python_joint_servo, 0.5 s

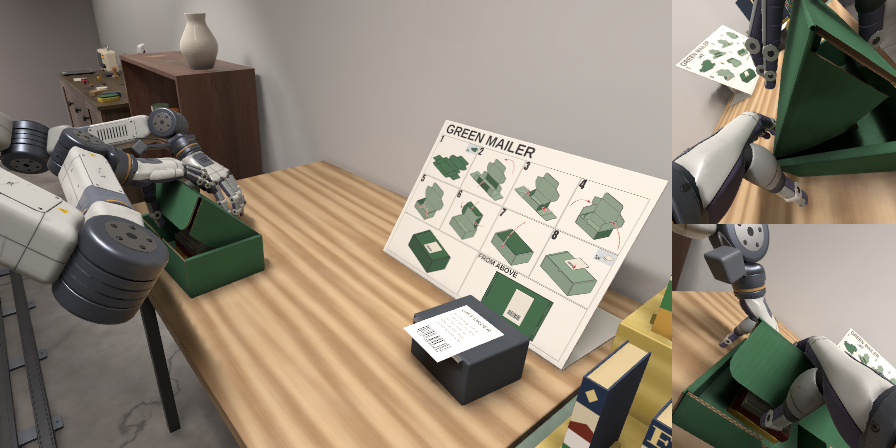R joints 48 33 -77 125 -3 -86 76, 505 -46 921, 37 4 -93, 92 9 37, 96, tips 16 -9 123, 21 105 124, 4 106 125, -13 107 122, -28 103 103. L joints 44 20 -45 79 66 -65 -35, 595 25 849, 3 -8 -100, -35 93 -9, 96, tips 15 11 123, 21 -102 125, 4 -104 125, -13 -104 122, -28 -103 103. Torso joints 713. Base. Camera 209 -900 1293, 56 70 -44, 78 -63 0
right.servo_j([0.836, 0.568, -1.338, 2.182, -0.047, -1.506, 1.321])
right.gripper.move(0.096)
right.move_thumb(0.016, -0.009, 0.123)
right.move_index(0.021, 0.105, 0.124)
right.move_middle(0.004, 0.106, 0.125)
right.move_ring(-0.013, 0.107, 0.122)
right.move_little(-0.028, 0.103, 0.103)
left.servo_j([0.772, 0.341, -0.793, 1.377, 1.152, -1.139, -0.618])
left.gripper.move(0.096)
left.move_thumb(0.015, 0.011, 0.123)
left.move_index(0.021, -0.102, 0.125)
left.move_middle(0.004, -0.104, 0.125)
left.move_ring(-0.013, -0.104, 0.122)
left.move_little(-0.028, -0.103, 0.103)
torso.move(0.713)
base.move(0.000, 0.000, 0.000)

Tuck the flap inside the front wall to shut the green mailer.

right.servo_j([0.836, 0.567, -1.338, 2.180, -0.047, -1.505, 1.321])
right.move_thumb(0.016, -0.008, 0.123)
right.move_index(0.020, 0.105, 0.125)
right.move_middle(0.004, 0.105, 0.125)
right.move_little(-0.028, 0.104, 0.102)
left.servo_j([0.771, 0.342, -0.793, 1.378, 1.152, -1.139, -0.621])
left.move_thumb(0.015, 0.011, 0.124)
left.move_index(0.022, -0.097, 0.127)
left.move_middle(0.003, -0.104, 0.126)
left.move_little(-0.028, -0.103, 0.104)
